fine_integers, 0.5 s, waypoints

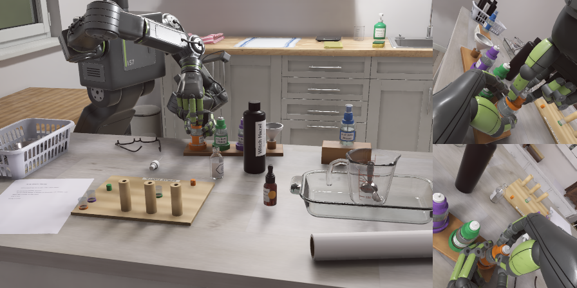R 472 -168 99, 0 -1 -100, 57 -82 0, 12, tips 15 33 124, 24 58 125, 6 62 125, -10 43 56, -22 42 51. L 468 -166 64, 40 -88 -25, -91 -41 0, 32, tips 15 -23 124, 24 -70 125, 6 -71 125, -10 -43 56, -22 -42 51. Base. Camera 1344 -1300 512, -55 77 -32, 82 57 -3
47170,-16771,9865,29940,9335,-62,1232,1508,3299,12383,2361,5822,12476,563,6241,12462,-1046,4267,5591,-2196,4226,5097,46831,-16614,6402,17333,-11207,13453,3214,1528,-2347,12409,2402,-7030,12538,613,-7093,12518,-1042,-4279,5561,-2195,-4172,5050,0,0,0

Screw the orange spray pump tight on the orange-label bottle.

47084,-16800,9856,29548,10567,-71,2959,1531,2219,12408,2395,7020,12489,569,7288,12507,-1046,4267,5791,-2146,4126,5297,46855,-16612,6437,17385,-11144,13492,1722,1981,-4565,11801,2263,-5792,12222,606,-6034,12180,-1018,-4260,5565,-2148,-4173,5041,7,2,-2
